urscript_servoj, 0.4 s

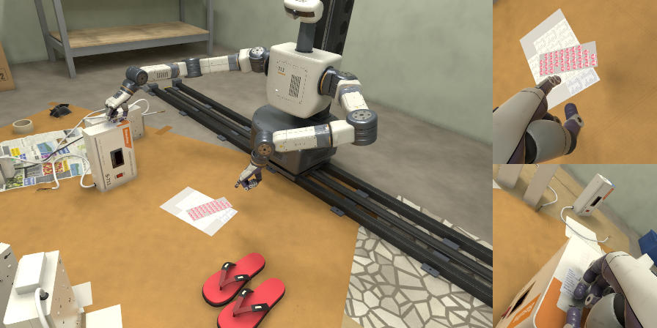R joints 65 56 -56 66 68 -51 7, 711 -468 290, 14 0 -99, 99 0 14, 4, tips 17 33 106, 18 61 108, 6 44 74, -10 40 65, -21 39 60. L joints 87 42 -104 94 92 -64 -24, 527 190 194, -11 41 -90, -24 87 43, 0, tips 33 -78 95, 26 -143 97, 5 -40 64, -10 -38 59, -22 -38 55. Torso joints 18. Base. Camera 1329 776 962, -65 -53 -55, -67 74 7
servoj([1.1393, 0.9712, -0.9852, 1.1558, 1.1793, -0.8905, 0.1217]) # right
rq_move(245) # right
set_thumb([0.017, 0.033, 0.106]) # right
set_index([0.018, 0.061, 0.108]) # right
set_middle([0.006, 0.044, 0.074]) # right
set_ring([-0.010, 0.040, 0.065]) # right
set_little([-0.021, 0.039, 0.060]) # right
servoj([1.5241, 0.7307, -1.8127, 1.6385, 1.5977, -1.1121, -0.4149]) # left
rq_move(255) # left
set_thumb([0.033, -0.078, 0.095]) # left
set_index([0.026, -0.143, 0.097]) # left
set_middle([0.005, -0.040, 0.064]) # left
set_ring([-0.010, -0.038, 0.059]) # left
set_little([-0.022, -0.038, 0.055]) # left
set_torso([0.018])
set_base([0.000, 0.000, 0.0000])

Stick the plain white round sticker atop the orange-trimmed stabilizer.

servoj([1.1671, 0.9279, -0.9832, 1.0882, 1.1818, -0.8985, 0.0859]) # right
rq_move(244) # right
set_thumb([0.018, 0.033, 0.106]) # right
set_middle([0.006, 0.043, 0.074]) # right
set_little([-0.021, 0.040, 0.059]) # right
set_thumb([0.033, -0.078, 0.094]) # left
set_middle([0.005, -0.039, 0.065]) # left
set_base([0.000, 0.000, -0.0003])
